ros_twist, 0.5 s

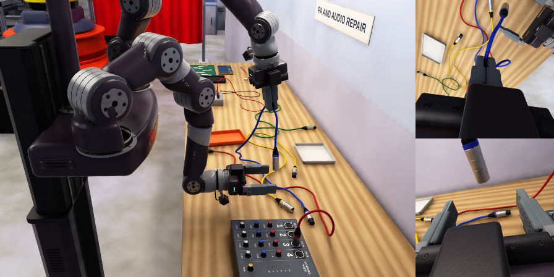R 475 -19 134, 100 0 2, 0 -100 1, 94. L 477 41 345, 20 8 -98, -95 -24 -21, 5. Base. Camera 249 -877 715, 5 89 -46, 100 -5 1

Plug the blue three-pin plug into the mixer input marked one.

right_twist: {linear: {x: 0.000, y: 0.000, z: 0.000}, angular: {x: 0.00, y: 0.00, z: 0.00}}
right_gripper: {position: 0.094}
left_twist: {linear: {x: 0.000, y: 0.000, z: 0.000}, angular: {x: 0.00, y: 0.00, z: 0.00}}
left_gripper: {position: 0.000}
cmd_vel: {linear: {x: 0.000, y: 0.000}, angular: {z: 0.000}}
